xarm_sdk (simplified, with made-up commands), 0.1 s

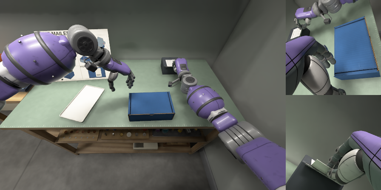R 756 -202 95, 77 1 -64, 64 1 77, 0, tips 15 41 123, 23 52 125, 6 52 124, -10 42 58. L 497 93 172, -7 12 -99, -43 89 14, 57, tips 15 -11 124, 21 -83 125, 4 -83 125, -13 -84 122. Base. Head 0 50. Camera 160 0 518, 64 0 -77, 0 -100 0
right.set_servo_cartesian([755.6, -201.9, 95.2, 129.7, 0.0, 90.9])
right.set_gripper_position(0)
right.move_thumb(15.1, 41.3, 123.4)
right.move_index(22.9, 52.0, 124.7)
right.move_middle(6.5, 52.4, 124.4)
right.move_ring(-10.3, 42.1, 58.2)
left.set_servo_cartesian([496.8, 93.4, 171.5, 172.2, -0.4, -154.1])
left.set_gripper_position(505)
left.move_thumb(15.1, -11.0, 124.1)
left.move_index(21.0, -83.2, 125.3)
left.move_middle(4.1, -82.9, 124.9)
left.move_ring(-12.6, -83.9, 121.9)
base.move(0.0, 0.0, 0.0)
head.move(0.0, 50.0)

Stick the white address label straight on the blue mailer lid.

right.set_servo_cartesian([745.6, -201.8, 111.2, 129.8, 0.0, 91.1])
right.move_thumb(17.0, 54.5, 118.5)
right.move_index(21.5, 44.5, 121.6)
right.move_middle(5.9, 45.9, 121.1)
right.move_ring(-10.3, 42.6, 56.9)
left.set_servo_cartesian([496.7, 93.4, 171.8, 172.2, -0.3, -154.1])
left.set_gripper_position(509)
left.move_thumb(15.0, -10.9, 123.9)
left.move_index(21.0, -83.4, 125.3)
left.move_middle(4.3, -82.5, 125.0)
left.move_ring(-12.6, -84.5, 121.9)
base.move(-0.2, 0.0, 0.0)
